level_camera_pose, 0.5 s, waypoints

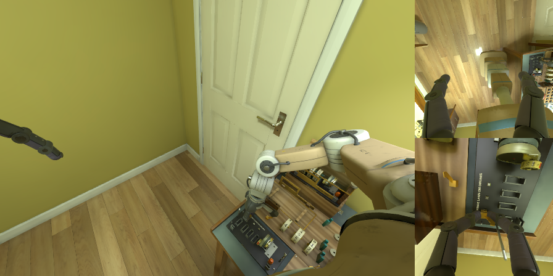R 179 703 328, 0 100 0, -72 0 -69, 7, tips 0 -12 146, 0 11 146. L -332 209 169, 0 100 0, 87 0 50, 126, tips 0 75 146, 0 -74 147. Base. Head -30 40. Camera 739, 0 65 76, 100 0 0
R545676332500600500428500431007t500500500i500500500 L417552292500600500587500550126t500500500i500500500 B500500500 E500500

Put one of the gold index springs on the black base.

R544676331500600500422500437000t500511495i500483492 E501500
